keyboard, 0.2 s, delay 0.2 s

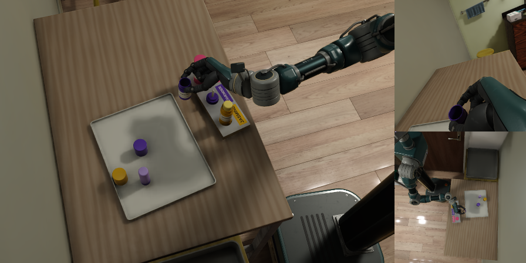R -7 933 634, -85 50 -16, -18 0 98, 16, tips 15 25 124, 15 68 125, 6 45 64, -10 43 57, -22 41 52. Camera 1896, 2 89 46, 100 -2 0

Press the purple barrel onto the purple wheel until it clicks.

> d28 f1 w9 x15
